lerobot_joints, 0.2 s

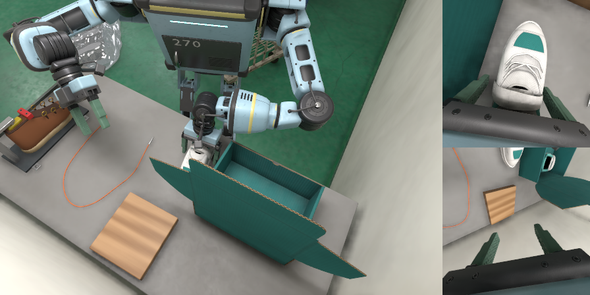R joints 78 62 -37 128 -107 71 -108, 498 -223 1115, 61 45 -65, 2 82 58, 70. L joints 95 23 -94 116 56 -84 79, 415 31 869, 26 -8 -96, -28 -96 1, 104. Torso joints 449. Base. Camera 878 130 1747, -50 -3 -87, -11 99 3
{"right_j1.pos": 78.3, "right_j2.pos": 62.1, "right_j3.pos": -37.2, "right_j4.pos": 128.4, "right_j5.pos": -106.8, "right_j6.pos": 71.0, "right_j7.pos": -108.4, "right_grip.pos": 64, "left_j1.pos": 94.8, "left_j2.pos": 23.2, "left_j3.pos": -93.8, "left_j4.pos": 116.2, "left_j5.pos": 56.1, "left_j6.pos": -84.1, "left_j7.pos": 79.0, "left_grip.pos": 95, "t1.pos": 448.7, "forward.pos": 0.0, "left.pos": 0.0, "turn_left.pos": 0.0}

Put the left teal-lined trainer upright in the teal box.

{"right_j1.pos": 78.3, "right_j2.pos": 62.1, "right_j3.pos": -37.2, "right_j4.pos": 128.4, "right_j5.pos": -106.8, "right_j6.pos": 71.0, "right_j7.pos": -108.4, "right_grip.pos": 64, "left_j1.pos": 94.8, "left_j2.pos": 23.2, "left_j3.pos": -93.8, "left_j4.pos": 116.2, "left_j5.pos": 56.1, "left_j6.pos": -84.1, "left_j7.pos": 79.0, "left_grip.pos": 62, "t1.pos": 448.7, "forward.pos": -0.1, "left.pos": 0.0, "turn_left.pos": 0.0}
